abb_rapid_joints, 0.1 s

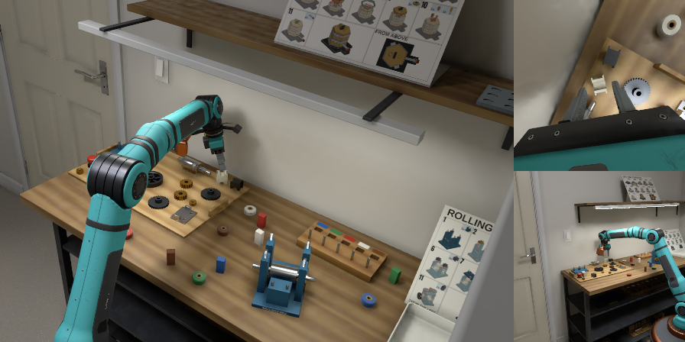R joints -21 23 75 -14 76 -112, 876 262 94, 18 -18 -97, -70 -72 1, 45. Base. Camera -253 -735 1014, 68 51 -53, 64 -76 9
MoveAbsJ [-21.3,23.4,74.6,-14.2,76.1,-111.8], vmax, fine, tool0;
g_MoveTo 45.5;
Set_base [0.0,0.0,0.0];

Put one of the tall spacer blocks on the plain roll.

MoveAbsJ [-21.5,23.7,75.6,-14.1,74.5,-111.4], vmax, fine, tool0;
Set_base [0.0,-0.1,0.0];
